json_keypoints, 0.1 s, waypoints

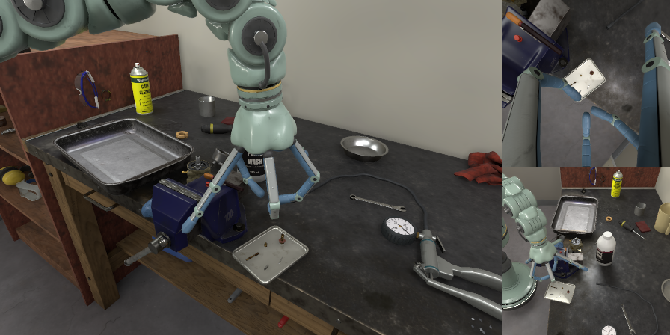R 298 -636 129, 9 -12 -99, -61 -79 4, 23, tips 0 -24 166, 139 -45 165, 8 11 165, -9 12 165, -139 -45 165. Camera -115 -677 456, 84 16 -51, 21 -98 3
{"arm": {"points": [286.8, -621.1, 248.0, 310.9, -618.9, 128.5, 284.2, -653.1, 130.3], "thumb": [0.0, -24.4, 165.9], "index": [138.6, -45.0, 165.3], "middle": [8.2, 11.3, 165.4], "ring": [-9.1, 12.5, 165.5], "little": [-138.6, -45.0, 165.4]}}

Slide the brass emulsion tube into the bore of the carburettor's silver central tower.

{"arm": {"points": [286.8, -621.1, 222.8, 307.5, -623.3, 103.5, 287.4, -649.0, 104.9], "thumb": [0.0, -13.1, 164.4], "index": [137.7, -44.3, 165.8], "middle": [6.4, 9.6, 164.7], "ring": [-6.7, 9.5, 164.7], "little": [-138.0, -44.7, 165.2]}}
